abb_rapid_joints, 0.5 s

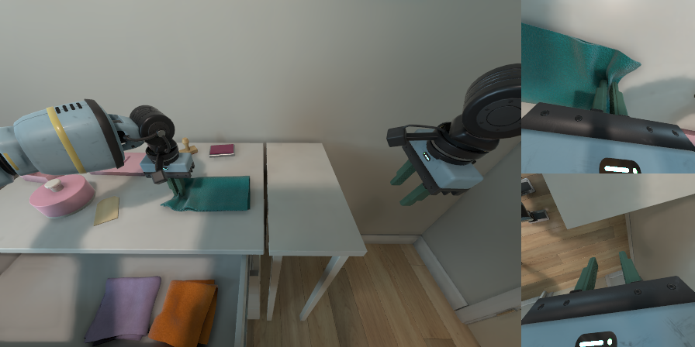R joints 148 61 -107 116 95 -83 -36, 495 -302 947, 19 1 -98, 98 -2 19, 40. L joints 127 37 -103 83 -86 81 47, 595 233 839, 1 1 -100, -1 100 1, 7. Torso joints 336. Base. Head 0 42. Camera 220 0 1244, 74 0 -67, 0 -100 0
T_ROB_R: MoveAbsJ [148.0,61.0,-106.9,115.6,95.2,-83.4,-35.9], vmax, fine, tool0;
T_ROB_R: g_MoveTo 39.7;
T_ROB_L: MoveAbsJ [127.5,36.8,-102.5,83.5,-85.5,81.5,46.5], vmax, fine, tool0;
T_ROB_L: g_MoveTo 7.4;
Set_torso [336.3];
Set_base [0.0,0.0,0.0];
Set_head [-0.1,42.0];

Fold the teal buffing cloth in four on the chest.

T_ROB_R: MoveAbsJ [148.0,61.0,-106.9,115.5,95.2,-83.4,-36.0], vmax, fine, tool0;
T_ROB_L: MoveAbsJ [127.4,36.2,-102.5,83.2,-85.4,81.6,46.7], vmax, fine, tool0;
T_ROB_L: g_MoveTo 4.0;
Set_base [0.0,0.1,0.0];
